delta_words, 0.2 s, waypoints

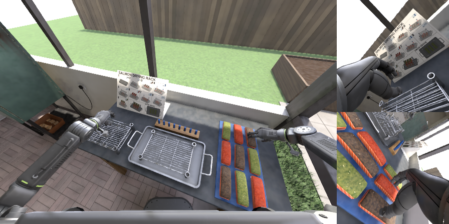R 522 610 323, 6 95 30, -93 -5 36, 64, tips 13 1 104, 20 78 105, 6 77 105, -8 33 55, -18 33 49. L -333 524 399, 0 92 39, -14 39 -91, 27, tips 13 -20 104, 20 -59 105, 6 -59 105, -8 -33 56, -18 -33 50. Base. Head 0 49. Camera 700, 0 75 66, 100 0 0

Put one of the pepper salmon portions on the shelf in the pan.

R left 1 up 1 tipaway 0 close 1t500501500i500501500m500500500r500500499l500500500 L left 1 tipaway 0 close 1t500499500i500499500m500499500l500500500 B507438555
